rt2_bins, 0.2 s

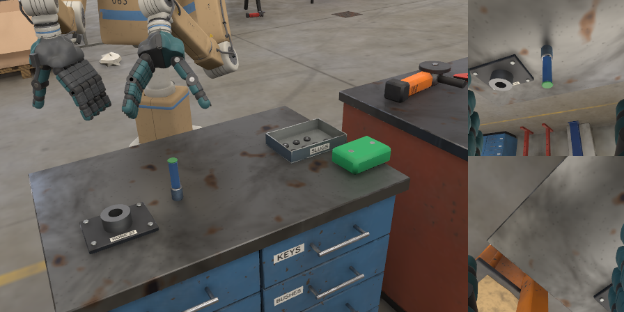R 618 53 1094, 0 0 -100, 0 100 0, 156, tips 0 -96 181, 43 93 184, 14 93 184, -14 93 184, -43 93 184. L 594 339 1102, 51 22 -83, -40 91 0, 156, tips 0 97 180, 43 -93 183, 14 -93 183, -14 -93 183, -43 -93 183. Camera 1519 835 1514, -82 -29 -49, -30 95 -6

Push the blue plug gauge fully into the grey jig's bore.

0 128 128 108 128 128 128 0 128 128 128 128 128 128 128 128 128 128 128 128 128 128 128 129 129 108 128 128 128 0 128 128 128 128 128 128 128 128 128 128 128 128 128 128 128
